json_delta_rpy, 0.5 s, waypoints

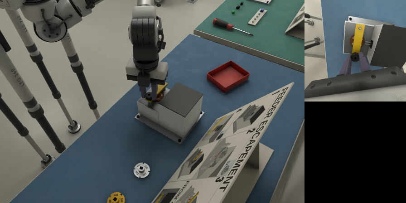R 660 -98 113, -1 0 -100, 99 14 -1, 23. Camera 895 -547 660, -30 59 -75, 92 39 -5

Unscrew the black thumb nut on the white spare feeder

{"arm": {"position": {"x": 0.7, "y": -0.5, "z": 1.1}, "rotation": {"roll": 0.9, "pitch": -0.1, "yaw": 69.7}, "grip": 0.12}}
